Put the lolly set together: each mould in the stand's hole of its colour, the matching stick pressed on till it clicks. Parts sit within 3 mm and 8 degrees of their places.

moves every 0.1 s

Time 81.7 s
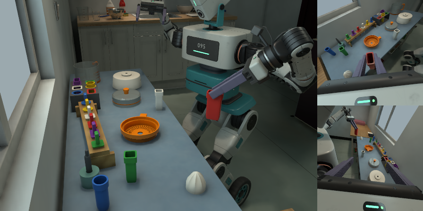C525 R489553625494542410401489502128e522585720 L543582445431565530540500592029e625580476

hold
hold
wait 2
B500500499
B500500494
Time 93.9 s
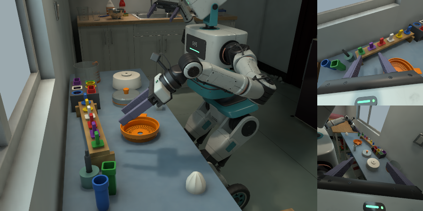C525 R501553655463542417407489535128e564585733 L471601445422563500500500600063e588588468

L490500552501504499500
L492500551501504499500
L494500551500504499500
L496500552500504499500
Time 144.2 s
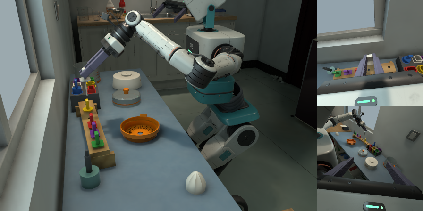C525 R508553652449542425415489552128e584585717 L431578485429566475467500594021e533569464

L484489549500502501500
L483497551
L483500551500502501500
L483500551500503501500
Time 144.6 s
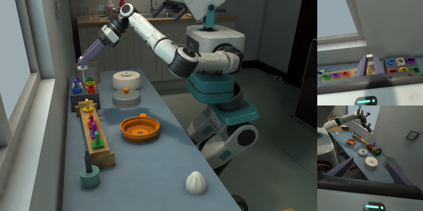C525 R508553652449542425415489552128e584585717 L423575507428565476469500595021e520565476

L483499551
L483499549500502501500
L485501545500502501500
L489502533
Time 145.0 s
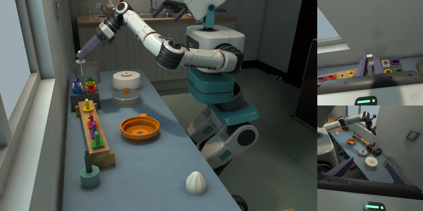C525 R508553652449542425415489552128e584585717 L416575528427564479472500596021e510563491

L494503520500501500500
L498502509
L499501502
hold
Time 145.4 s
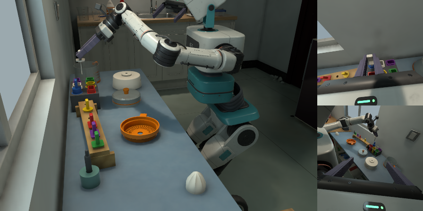C525 R508553652449542425415489552128e584585717 L415576534426564479473500596021e508562495

hold
L494508507
L487516514
L482521519
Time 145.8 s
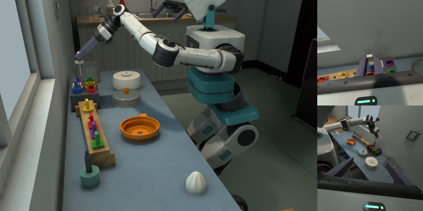C525 R508553652449542425415489552128e584585717 L412579537427565479473500596021e506564498

L481522520
L483521518
L487521514
L493524508
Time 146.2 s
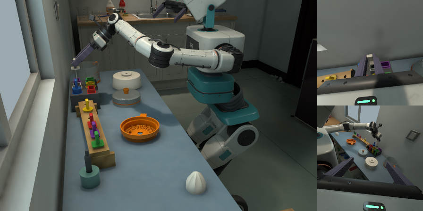C525 R508553652449542425415489552128e584585717 L404589545427565479473501596021e502567506

L498530503
L500531500
L500528500
L500521500
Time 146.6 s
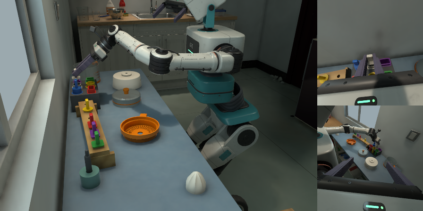C525 R508553652449542425415489552128e584585717 L404601545426564479473500596021e502574504

L500518499
L500515499
L500514499
L500513499
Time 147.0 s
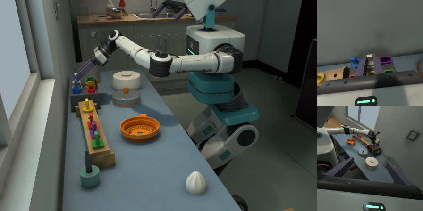C525 R508553652449542425415489552128e584585717 L404606545426564479473500596021e502577504

L500512499
L500512500
hold
hold
L500505500
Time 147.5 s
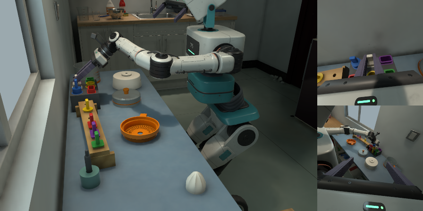C525 R508553652449542425415489552128e584585717 L404607545425563479473500596021e502577503

L500502500500500498513
L500501500
hold
hold
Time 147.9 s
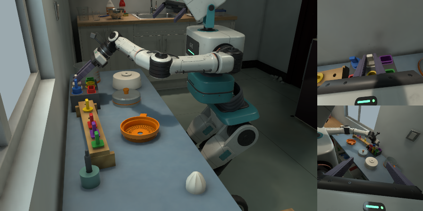C525 R508553652449542425415489552128e584585717 L404607545426564479473500596034e502577504

hold
hold
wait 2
L500487500
L500474500500500500503
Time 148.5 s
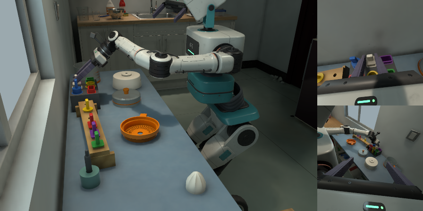C525 R508553652449542425415489552128e584585717 L404605545427565479473500596034e502576504

L501465499
L502464497500500500504
L507473487500499500500
L512485477
